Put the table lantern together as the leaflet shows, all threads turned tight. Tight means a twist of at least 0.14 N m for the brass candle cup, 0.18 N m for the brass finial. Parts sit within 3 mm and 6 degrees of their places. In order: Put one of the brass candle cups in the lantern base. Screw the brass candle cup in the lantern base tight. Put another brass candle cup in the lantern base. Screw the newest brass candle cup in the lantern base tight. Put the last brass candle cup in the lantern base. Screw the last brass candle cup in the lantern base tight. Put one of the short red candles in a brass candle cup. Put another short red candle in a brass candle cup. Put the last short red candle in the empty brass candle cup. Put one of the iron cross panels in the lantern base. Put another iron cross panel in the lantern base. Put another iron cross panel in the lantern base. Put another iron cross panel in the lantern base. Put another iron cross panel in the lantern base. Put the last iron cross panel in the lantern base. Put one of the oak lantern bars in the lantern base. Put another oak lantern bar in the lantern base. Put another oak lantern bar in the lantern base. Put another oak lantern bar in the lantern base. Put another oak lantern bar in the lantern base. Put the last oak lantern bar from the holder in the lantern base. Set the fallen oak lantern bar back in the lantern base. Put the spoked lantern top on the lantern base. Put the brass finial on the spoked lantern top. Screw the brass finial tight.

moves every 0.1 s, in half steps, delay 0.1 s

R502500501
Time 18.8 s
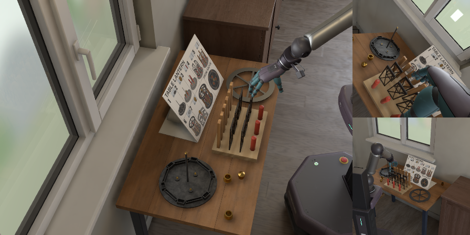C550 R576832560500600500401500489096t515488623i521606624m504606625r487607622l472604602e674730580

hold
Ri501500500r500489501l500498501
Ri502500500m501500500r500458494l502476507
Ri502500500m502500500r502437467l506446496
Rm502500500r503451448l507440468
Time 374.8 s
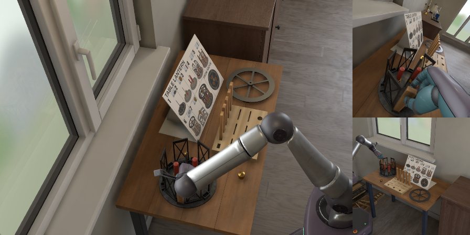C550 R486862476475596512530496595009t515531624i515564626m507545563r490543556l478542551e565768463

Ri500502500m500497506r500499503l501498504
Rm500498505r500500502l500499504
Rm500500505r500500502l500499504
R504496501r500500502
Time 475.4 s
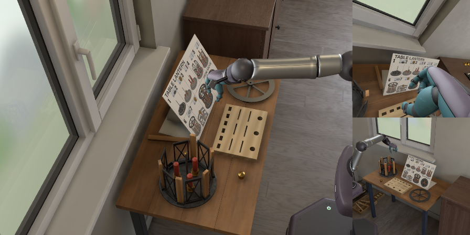C550 R521811540492600497446498584023t515521624i515573625m507544574r490540566l479539559e631753512

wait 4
R504500500
hold
hold
hold
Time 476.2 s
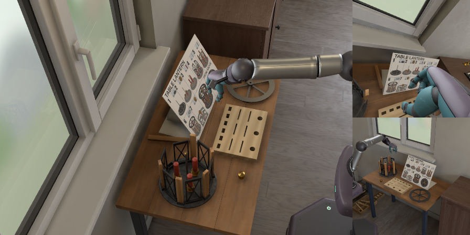C550 R522812540492600497446498584022t515521624i515572625m507544574r490540566l479539559e631753511

R502498501
B504502500
B514507500
B527513500
B538519500
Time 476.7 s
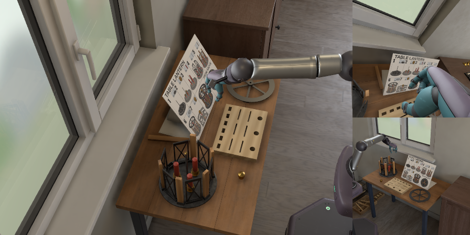C550 R520811540492600497446498584022t515521624i515572625m507544574r490540566l479539559e629753511

B547523500
B553526500
B556527500
B556527500
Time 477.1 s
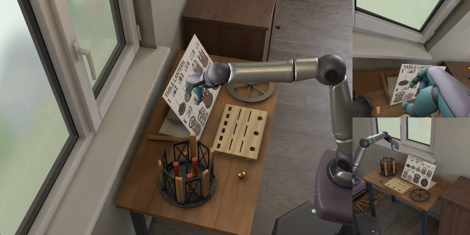C550 R498812536492600497446498584022t515521624i515572625m507544574r490540566l479539559e608753507

B552526500
B546523500
B536518500
B525512500
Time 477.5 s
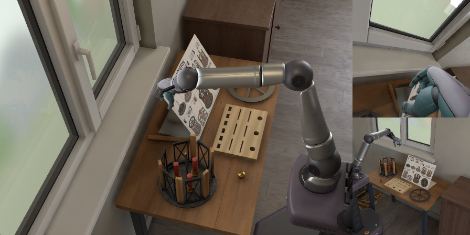C550 R473812532493600497446498584022t515521624i515572625m507544574r490540566l479539559e583753503

B513506500
hold
hold
hold
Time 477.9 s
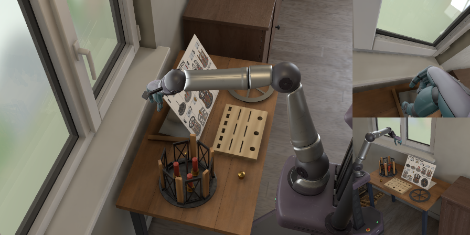C550 R466811530492600497446498584022t515521624i515572625m507544574r490540566l479539559e576753501

hold
hold
hold
hold
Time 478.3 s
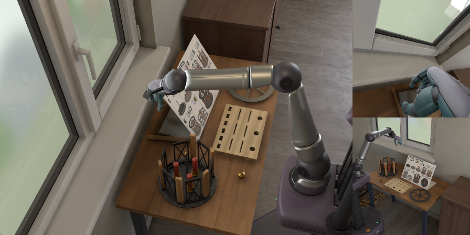C550 R466812530492600497446498584022t515521624i515572625m507544574r490540566l479539559e576753502

R506508502502498494500
R509518505504498489500
R513538511509494478500
R515554516512492468500
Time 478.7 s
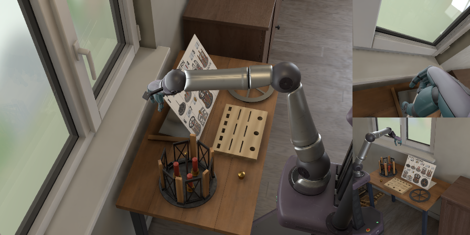C550 R467813531495600498445499584022t515521624i515572625m507544574r490540566l479539559e575753502

R519572522516490459500
R522586526520488454500
R522594527522488453500
R519598529524488454500e437544513
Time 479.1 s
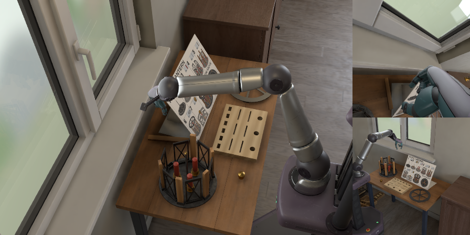C550 R470825535517598507441505581022t515521624i515572625m507544574r490540566l479539559e567757504

R517602528525490458500e436548512
R515604529526490461500e434552509
R513608528524494466500e434556505
R510608530522498470500e432562504
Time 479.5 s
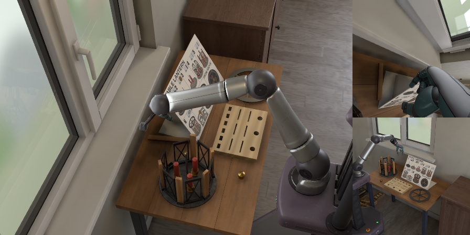C550 R474842540542588523438509578022t515521624i515572625m507544574r490540566l479539559e556765506

R508606531520502476500
R505602532518506481500
R503596531515512489500
R501590530511516493500
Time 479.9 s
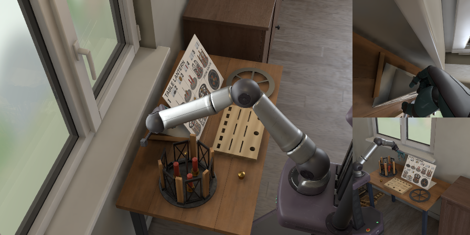C550 R476861546555577533440510579022t515521624i515572625m507544574r490540566l479539559e545776506

R499582525508518501500
R499578525507520505500e463568512
R498572523507522511500
R500568523505524515500
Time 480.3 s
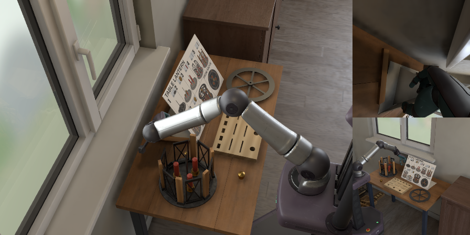C550 R475876551560574531449506586022t515521624i515572625m507544574r490540566l479539559e537788507

R499562521503526520500
R497554518502526524500
R496544516501524526500
R495536513501522526500
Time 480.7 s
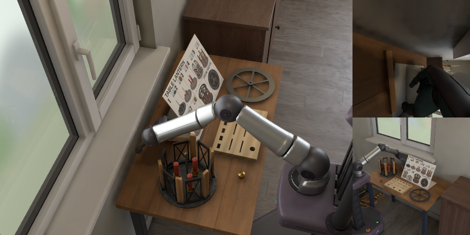C550 R475888555556579523462499593022t515521624i515572625m507544574r490540566l479539559e533797509

R496526509500518522500
R497518507500514517500
R499508504500508511500
hold
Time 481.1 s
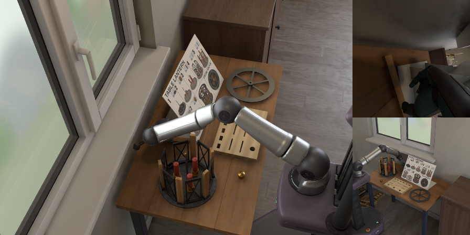C550 R473893556547586518474495596022t515521624i515572625m507544574r490540566l479539559e532800510

hold
hold
R501506503499508508500
R498514506500514517500
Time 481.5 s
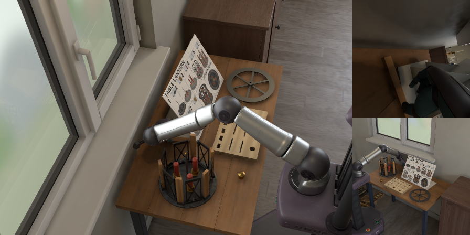C550 R473894556545587517476494597022t515521624i515572625m507544574r490540566l479539559e532800511

R496520509498520527500e506510517
R494522511497522531500e509508521
R494518511497522531500e509506521
R493516508498522529500
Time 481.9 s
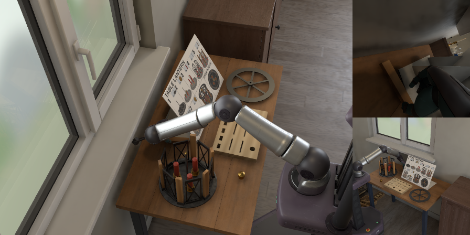C550 R471898558533594511488493599022t515521624i515572625m507544574r490540566l479539559e533801513

R493514506498520527500
R493514506499518525500
R494514504499514521500
R496512505501510515500
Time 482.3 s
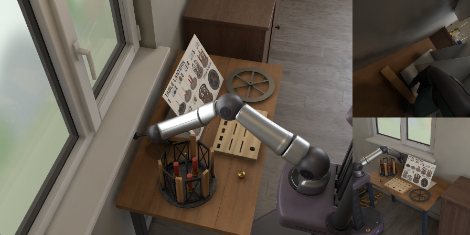C550 R469901559519598507501493600022t515521624i515572625m507544574r490540566l479539559e535802515

R499508502501506509500
R501502503500502504500
R502502501
hold
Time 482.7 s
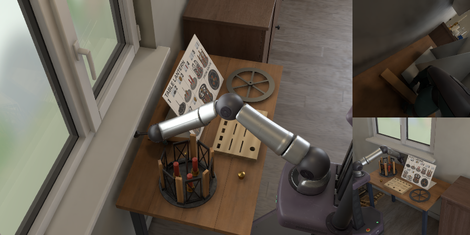C550 R469902559513599506505493600023t514520624i515572625m507544574r490540566l479539559e535802516

hold
R503504499t502505500i500495500
hold
Ri500495500
Rt501506500i500495500
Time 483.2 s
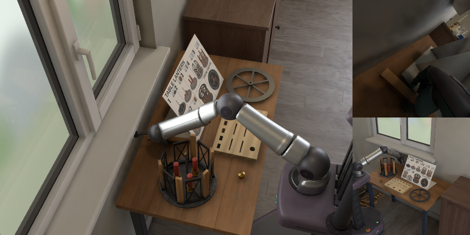C550 R469902559513599506505493600019t514522625i515568626m507544574r490540566l479539559e535802516

Ri500495500
Rt501506500i500494500
Rt501507500i500494500
Rt502507500i501494500
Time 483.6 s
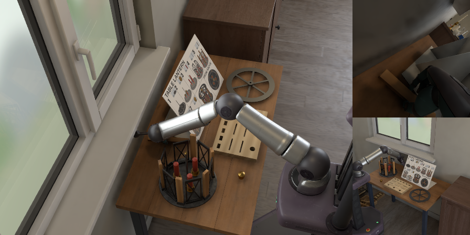C550 R468902559513599506505494600014t513524625i515562626m507544574r490540566l479539559e535802516

R501500503501494496500t502507498i501495498
R501494503501490492500t502515496i502487495m500500498r500500498l500501498
R499488502502482488500t503523492i503480491m500500497r500500497l501500497
R498482499503478486500t503524492i504478491m500500497l501501497
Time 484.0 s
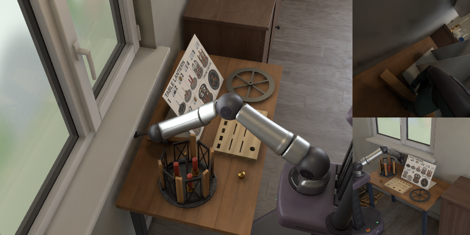C550 R468902559516599506502493600011t514527625i515561625m507544573r490540565l479539558e535802516

R497482497503474486500t503524492i504477491m500500497r500500497l501501498
R497484497501474485500t502517495i503484494m500500497r500500497l500500498
R497490497502482490500t501511498i501489497m500500497r500500497l500500498
Rm500500497r500500497l500500498
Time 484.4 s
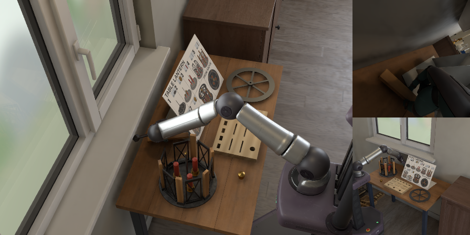C550 R468899559523597511486493599010t514527624i516561625m507544569r491540561l479540555e535800515

R501498498501496498500m500500497r500500497l500501498
R502498501t501512497m500500497l500501498
R502498501500500500500m500500497r499501498l500501498
R502496501500500500500
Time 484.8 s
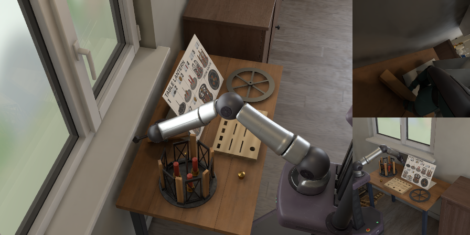C550 R468899559524596512483492598011t514527625i515561626m507544565r491540558l479541552e535800514

R500494500501496498500
R501492498500488494500m500501499r500501499l500501499
R499488497502480490500
R498486495502474488500e506492502
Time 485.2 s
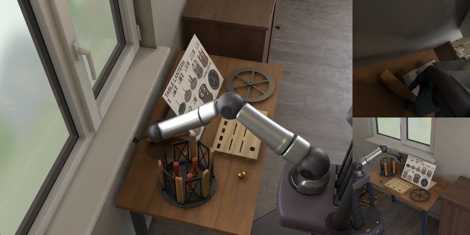C550 R468898559526596513479493597011t514527625i515561626m507545563r490541557l478542551e535799514

R495482492503466486500r500502499
R494480487502462488500
R493474485500456489500
R493468480497454492500
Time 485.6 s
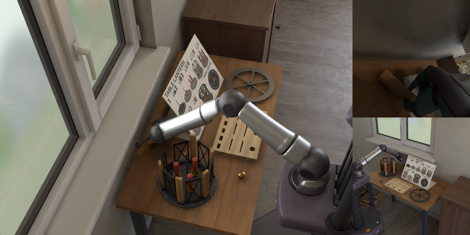C550 R467895558530593520459493591011t514527625i515561626m507545563r490543556l478542551e536796514

R493462474488456498500
R494456466481458504500
R495452457473464509500t501513497i502487496
R497448452468468511500e564456539
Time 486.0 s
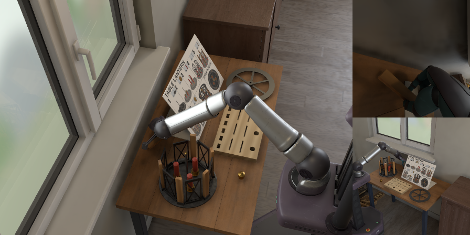C550 R465889553525595521436500577011t514527625i515561626m507545563r490543556l478542551e542788515

R498444448465474514500t502515496i503485495
R501440447462482516500t502518495i503483494
R504434446461492517500t502520494i503481492
R507428447461500517500t503522493i503479491
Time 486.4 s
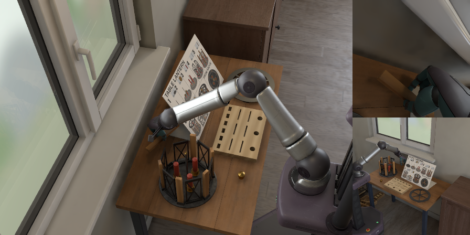C550 R464879543515599503425509566011t513527624i516561626m507545563r490543556l478542551e554780521

R516420453464508516500t503524492i504477490
R522414459469516514500e561462508
R531408469477524510500e558456494
R536406479485528505500t504520494i502481492e553450479
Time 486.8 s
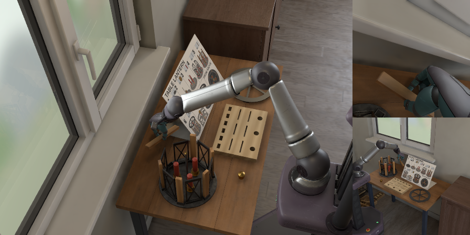C550 R466865534505598483428515567010t512528624i517560626m507545563r490543556l478542551e565773524

R543400493497528503500t506522493i502479491e551440462
R549398501506528500500t506520494i502480492e549436450
R555400512515526499500t505518495i502483494
R557404519522524498500t504516496i502485495
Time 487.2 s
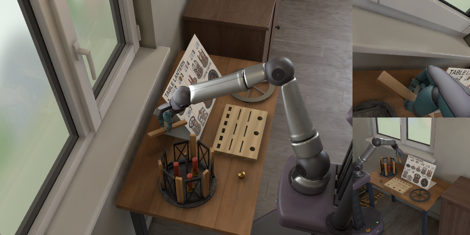C550 R473848533499598481440515579011t514527624i517560625m507545563r490543556l478542551e574763519

R555416525525520497500t503514497i501487496
R549428523525516497500t502512497i500488496
R538446519519510496500t502511497i500489496
R527462513513506499500
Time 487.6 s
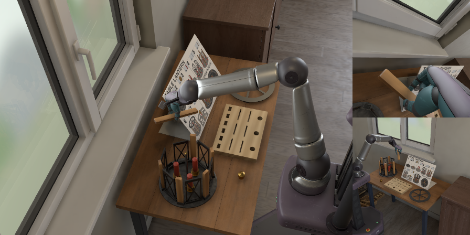C550 R482834538499600495450504586011t514527625i515561626m507545563r490543556l478542551e582753507

R516480508507504498500
R509492504504502500500
hold
hold
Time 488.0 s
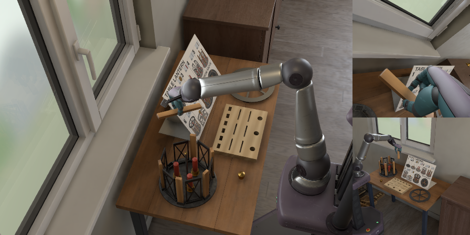C550 R485831539500600500452500588012t515526624i515561625m507545563r490543556l478542551e584751503

R500498500
B499499500
B493497500
B482492500
B470486500
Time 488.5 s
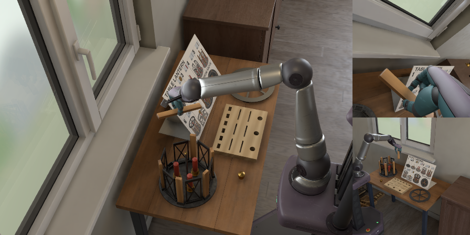C550 R485831539500600500452500588012t515526624i515561625m507545563r490543556l478542551e585751504

B459480499
B451476499
B445474499
B443473499
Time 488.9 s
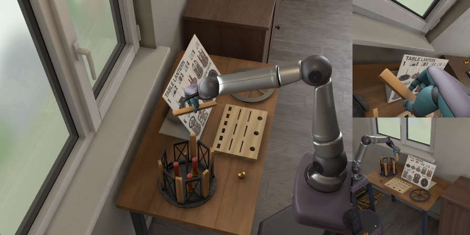C550 R504830542500600500452500588012t515526624i515561625m507545563r490543556l478542551e603750506

B445474499
B450476500
B457479500
B465483500
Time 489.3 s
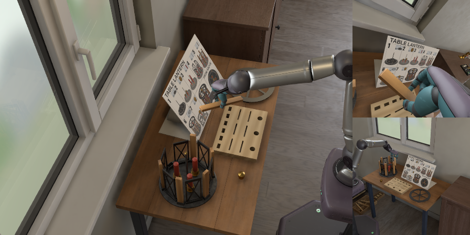C550 R530830547500600500452500588012t515526624i515561625m507545563r490543556l478542551e629751511

Rt501512497 B477489499
B489495500
hold
hold
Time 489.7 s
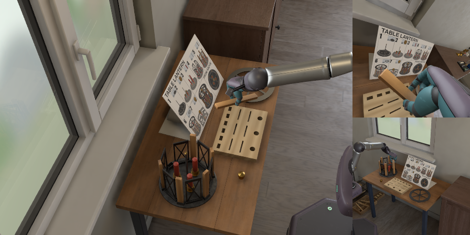C550 R542830549499600500452500588012t514526624i515561625m507545563r490543556l478542551e641751513

hold
hold
hold
R504498501499500504500
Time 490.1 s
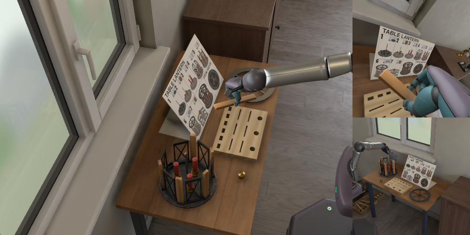C550 R541831549500600500452500588012t514526624i515561625m507545563r490543556l478542551e640751513

R504498501495500509500
R504498506486500525500
R507500511478500541500
R508504518472500558500
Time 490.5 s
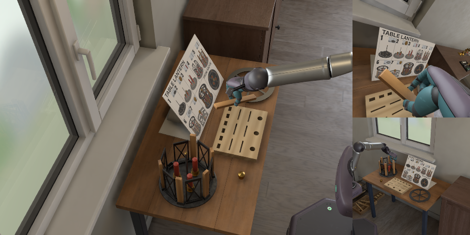C550 R541830549494600497452500588012t514526624i515561625m507545563r490543556l478542551e642750513

R507508522466500568500t500514497i502486496
R507516526463500576500t501516496i503484495
R504524529461498579500t501519495i503482493
R504538529461498581500t503521494i504480492
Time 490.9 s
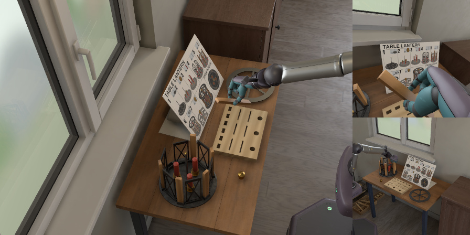C550 R540832552459588479452499588011t513527624i516560626m507545563r490543556l478542551e653749514

R504548529461498581500t504523493i504478491e545584635
R505558527461500579500t504524492
R502562524462504578500t505524492i500478490
R499564521469516570500t507523493
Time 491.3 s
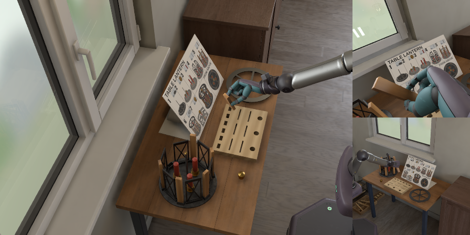C550 R539838556424552461452496588009t511528624i522559626m507545563r490543556l478542551e661762535

R497564518478530558500t510522494i498478490
R496562516490544539500
R497560514499556521500t510524492
R496558511503562508500t506525492i504479491
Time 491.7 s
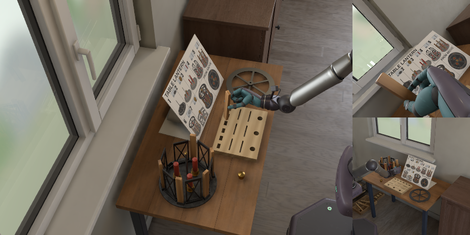C550 R538848560406515468467495594011t514526625i516559625m507545563r490543556l478542551e657782553

R495558509504564501500e403558514
R495558507504564500500t502525492
R497556503503562499500
R496552499503556499500
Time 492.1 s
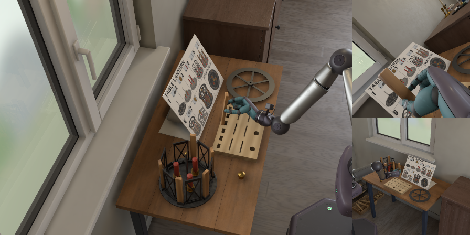C550 R537859564401512505504493600011t516526625i517559625m507545563r490543556l478542551e640792556

R496546494503546499500
R498536495502532501500
R500528496t502522494i502482493
R501516498t501515496i500488496
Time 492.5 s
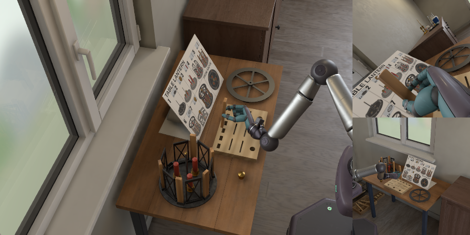C550 R536868565406513533532491594011t516526625i517559625m507545563r490543556l478542551e626804556

R501508498500502500500t501512497i500491497
Rt502512497i501490497
hold
R500498500
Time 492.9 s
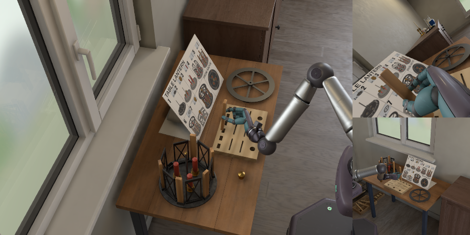C550 R536870565408512536535491593011t515527625i515561626m507545563r490543556l478542551e624807556

hold
hold
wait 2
R501498498t500511497i502488496
hold
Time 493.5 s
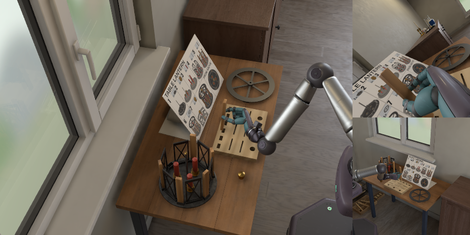C550 R536870565408512536535491593011t516527625i515561626m507545563r490543556l478542551e624807556

hold
R503504499499496497500
R503508499500492496500
R504512501498488495500
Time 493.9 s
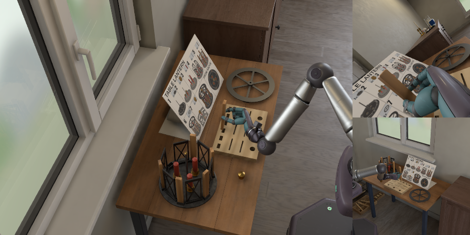C550 R536870565407513536535491593012t514526624i516560626m507545563r490543556l478542551e624807556

R504512500498488495500
R504508500500490496500
hold
hold
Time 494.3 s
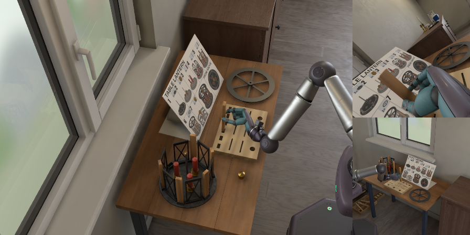C550 R537873565406516529528491596012t514526624i516560626m507545563r490543556l478542551e626806556

hold
R501498498
R499498497
hold
R500500496
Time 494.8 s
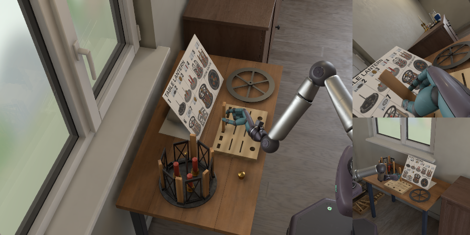C550 R536873565405516528527491596012t514526624i516560626m507545563r490543556l478542551e626805556

R500500496
hold
hold
R501498498
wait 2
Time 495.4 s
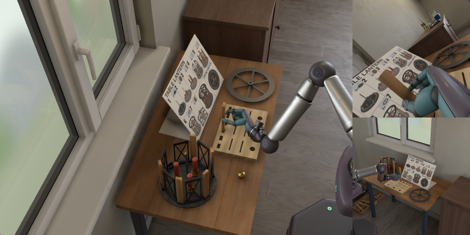C550 R536873564406516528527491596012t514526624i516560626m507545563r490543556l478542551e626806556

R501500498
R503502499
R503506499
R503506499
R503508499
R503508499
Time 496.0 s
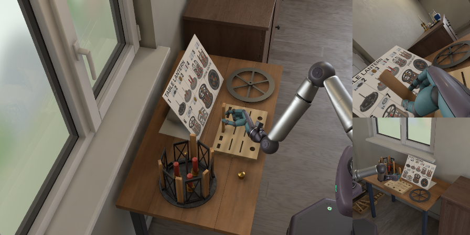C550 R536874564406516528527491596012t514526624i516560626m507545563r490543556l478542551e626807556

R502508501
R502506501
R502504501
hold
